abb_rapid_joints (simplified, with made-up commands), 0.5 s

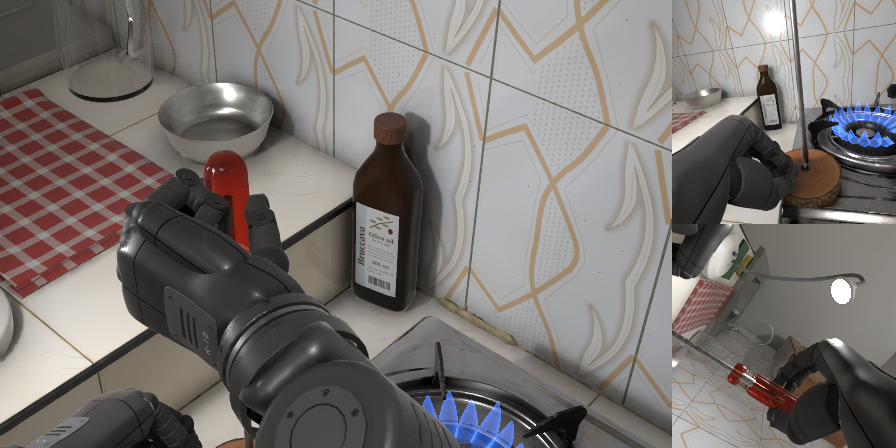R joints 84 2 -57 47 -61 33 35, 716 140 284, 88 48 -3, -48 88 -1, 17, tips 16 31 124, 24 63 126, 7 63 125, -10 43 56, -22 41 51. L joints 61 38 -65 85 14 -39 92, 690 167 31, 49 -42 -76, -87 -32 -38, 0, tips 14 -42 123, 22 -51 126, 4 -50 125, -13 -51 122, -28 -53 109. Torso joints 265. Base. Camera 387 -188 626, 63 47 -61, 60 -80 0
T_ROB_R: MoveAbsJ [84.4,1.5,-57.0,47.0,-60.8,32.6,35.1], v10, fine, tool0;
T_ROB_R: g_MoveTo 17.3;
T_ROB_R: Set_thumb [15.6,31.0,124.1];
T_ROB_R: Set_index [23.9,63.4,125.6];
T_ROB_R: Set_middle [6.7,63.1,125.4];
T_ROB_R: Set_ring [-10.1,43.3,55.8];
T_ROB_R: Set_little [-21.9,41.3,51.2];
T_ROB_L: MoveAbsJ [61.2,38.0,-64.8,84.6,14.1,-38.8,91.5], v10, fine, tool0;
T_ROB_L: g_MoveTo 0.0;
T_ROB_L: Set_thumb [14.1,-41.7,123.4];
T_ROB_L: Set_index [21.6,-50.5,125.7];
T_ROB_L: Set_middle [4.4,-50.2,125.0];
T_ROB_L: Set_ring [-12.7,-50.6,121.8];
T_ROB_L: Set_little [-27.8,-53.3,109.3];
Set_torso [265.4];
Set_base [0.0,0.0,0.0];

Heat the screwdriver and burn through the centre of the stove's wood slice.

T_ROB_R: MoveAbsJ [83.0,2.6,-57.5,49.3,-61.2,31.6,35.4], v30, fine, tool0;
T_ROB_R: g_MoveTo 2.4;
T_ROB_R: Set_thumb [16.3,55.7,114.4];
T_ROB_R: Set_index [22.1,51.8,122.1];
T_ROB_R: Set_middle [5.9,50.3,120.4];
T_ROB_L: MoveAbsJ [61.0,37.9,-65.0,84.3,14.1,-38.7,91.5], v10, fine, tool0;
T_ROB_L: Set_thumb [14.3,-43.9,122.8];
T_ROB_L: Set_index [20.9,-48.2,125.3];
T_ROB_L: Set_middle [4.4,-50.1,125.0];
